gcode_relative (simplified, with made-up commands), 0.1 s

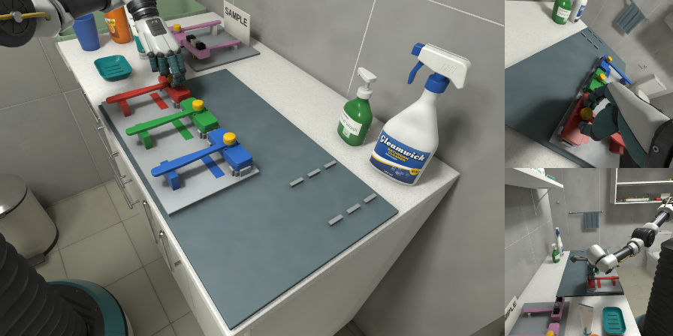R 577 -297 76, 0 0 -100, -53 -85 0, 33, tips 15 23 124, 23 71 126, 6 71 125, -10 40 66, -21 39 60. Base. Camera -28 -716 485, 67 21 -71, 34 -94 4

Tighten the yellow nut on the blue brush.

G91 G1 X1.2 Y-1.6 Z3.4 A0.0 B0.0 C4.2 S32.8
